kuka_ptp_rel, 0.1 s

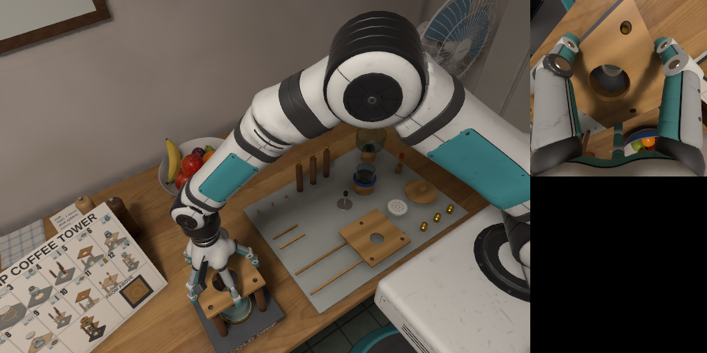R joints -47 43 97 0 40 47, 444 408 187, 0 0 -100, 100 0 0, 152, tips 0 -89 147, 79 -27 147, 48 65 148, -48 66 148, -79 -27 147. Torso joints 778. Base. Camera -6 464 949, 62 -29 -73, -52 -85 -10

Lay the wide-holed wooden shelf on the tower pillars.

PTP_REL {A1 0.02, A2 0.49, A3 -0.09, A4 0.00, A5 -0.40, A6 -0.02}
GRIP(136.8)
